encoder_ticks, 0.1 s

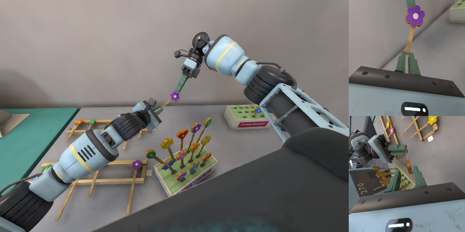R joints 96 32 -73 48 -59 103 -28, 554 -227 270, -26 61 -74, 70 -41 -59, 34. L joints 65 11 -68 95 19 -44 -1, 543 -126 192, 66 -66 -36, -71 -38 -60, 9. Torso joints 511. Base. Head -21 43. Camera 98 -30 574, 68 -26 -69, -36 -93 0
3143,2414,1214,2599,1373,3215,1725,34,2783,2179,1273,3124,2266,1547,2037,9,511,0,0,2048,1806,2543

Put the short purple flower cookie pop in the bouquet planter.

3117,2422,1214,2646,1369,3178,1741,34,2782,2181,1274,3131,2265,1543,2038,8,511,0,0,2048,1807,2543
